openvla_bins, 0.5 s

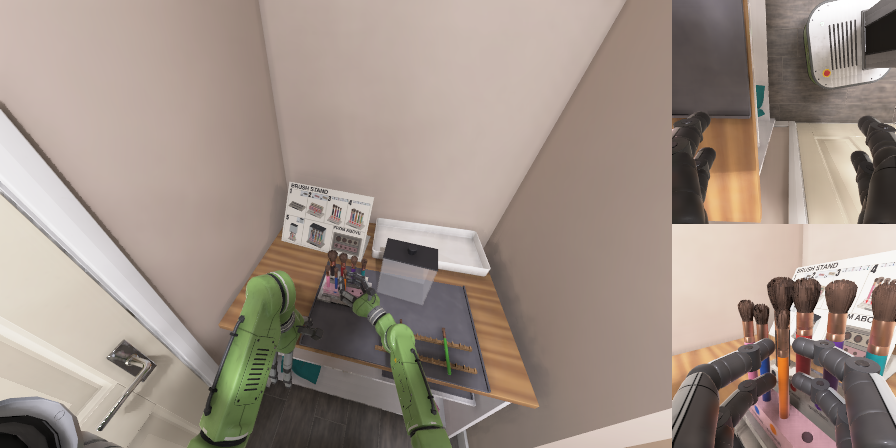R 36 204 810, -57 -52 64, 82 -36 44, 15, tips 18 -15 147, 18 15 147, -18 14 147, -18 -15 147. L -110 325 585, 5 76 64, -26 63 -73, 126, tips 18 74 147, 18 -74 147, -18 -74 147, -18 74 147. Base. Camera 1606, 0 -78 -62

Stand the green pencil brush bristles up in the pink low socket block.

139 137 118 122 130 128 31 128 128 128 128 128 128 128 129 128 128 128 128 128 128 128 128 128 128 255 128 128 128 128 128 128 128 128 128 128 128 128 128 128 128
